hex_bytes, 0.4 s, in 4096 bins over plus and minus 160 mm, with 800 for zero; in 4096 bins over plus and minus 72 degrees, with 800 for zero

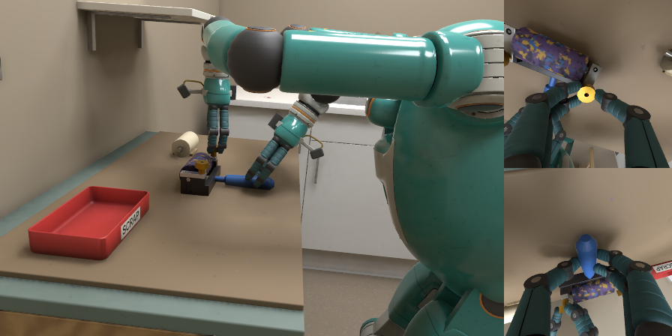R 26 275 855, -55 83 -12, -10 -21 -97, 18, tips 0 -19 145, 12 19 146, -12 15 145. L -68 230 928, 0 100 -1, -26 0 96, 16, tips 0 17 145, 12 -17 146, -12 -16 146. Base. Camera 309, 2 29 96, 100 -7 0

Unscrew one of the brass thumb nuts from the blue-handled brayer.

800800800800800800F948008008008008008008008008008127F67FE7FE7F524AFD7800800800800800800800800800800800800
